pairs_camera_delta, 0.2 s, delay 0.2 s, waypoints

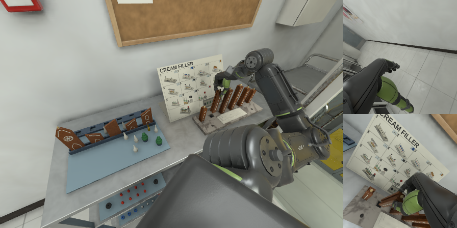R 232 -106 631, 0 71 71, -44 -64 63, 10, tips 16 28 124, 15 62 126, 7 45 63, -10 43 56, -22 41 51. L -492 439 5, -1 70 72, 99 8 -7, 96, tips 15 12 123, 21 -106 124, 4 -106 125, -13 -107 122, -28 -104 102. Base. Head -52 46. Camera 565, 0 -70 -72

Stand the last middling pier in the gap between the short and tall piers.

R: position x=+0 y=+16 z=+15 rotation rx=+0.4 ry=-0.1 rz=-0.5 grip=-10 thumb thumb_x=+0 thumb_y=+13 thumb_z=-4 index index_x=+2 index_y=-12 index_z=-4 middle middle_x=+0 middle_y=+0 middle_z=+0 ring ring_x=+0 ring_y=+0 ring_z=+0 little little_x=+1 little_y=+0 little_z=+1 | L: position x=+0 y=+0 z=+0 rotation rx=-0.2 ry=+0.0 rz=+0.1 | base forward=+0 left=+0 turn_left=+0.0 | head pan=+0.6 tilt=+0.0
